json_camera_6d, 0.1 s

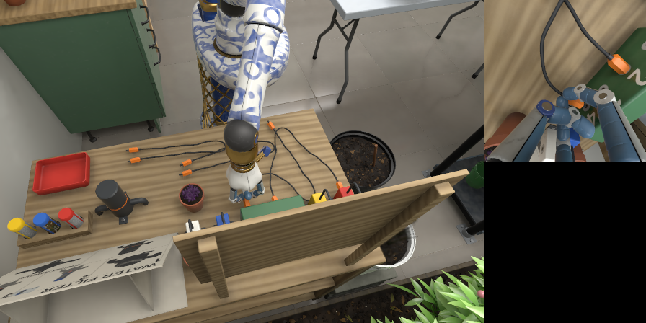R 9 97 841, 5 61 79, 32 74 -59, 12, tips 0 28 100, 7 1 140, -7 -1 139. Base. Camera 818, 0 -52 -85
{"arm": {"position": [0.009, 0.097, 0.841], "rotation": [0.948, -0.276, 0.160, 0.316, 0.740, -0.593], "gripper": 0.012, "thumb": [0.000, 0.028, 0.100], "index": [0.007, 0.001, 0.140], "middle": [-0.007, -0.001, 0.139]}, "base": [0.000, 0.000, 0.000]}

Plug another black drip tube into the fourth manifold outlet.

{"arm": {"position": [0.007, 0.103, 0.842], "rotation": [0.948, -0.274, 0.159, 0.314, 0.740, -0.595], "gripper": 0.009, "thumb": [0.000, 0.028, 0.100], "index": [-0.005, -0.002, 0.132], "middle": [0.005, -0.001, 0.132]}, "base": [0.000, 0.000, 0.000]}
